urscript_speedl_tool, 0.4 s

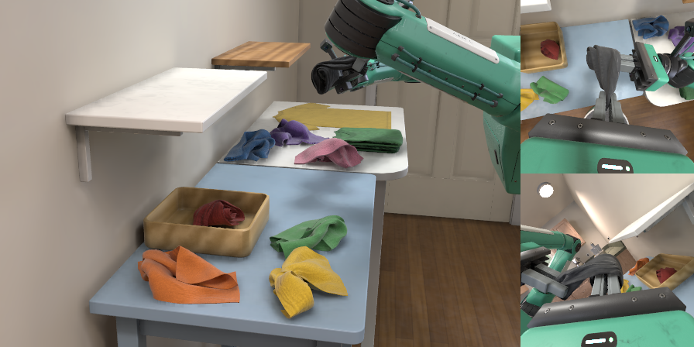R 155 226 1454, -44 -12 -89, -82 47 33, 4. L 230 197 1427, -38 90 23, 52 0 85, 7. Base. Camera 1328, 0 31 95, 100 -1 0

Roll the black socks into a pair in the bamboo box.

speedl(in_tool([0.001, 0.001, 0.000, -0.02, 0.01, 0.10]), a=5) # right
rq_move(255) # right
speedl(in_tool([0.002, -0.001, 0.002, 0.00, 0.00, 0.00]), a=5) # left
rq_move(240) # left
set_base([0.000, 0.000, 0.000])
